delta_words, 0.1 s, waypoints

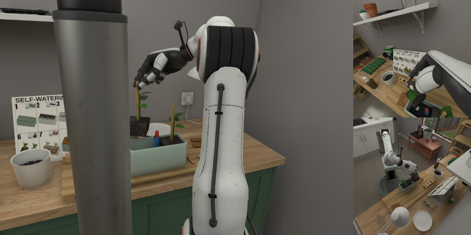R -128 198 859, -59 71 -39, -56 -1 83, 0, tips 21 51 176, 23 78 178, 9 64 89, -14 61 79, -31 59 72. Base. Camera 579, 2 35 94, 100 -5 0

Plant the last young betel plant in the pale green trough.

R right 9 down 13 near 17 tipnear 1 ccw 21t502512497i502488496m500499500r500501499l501500501 B500500500
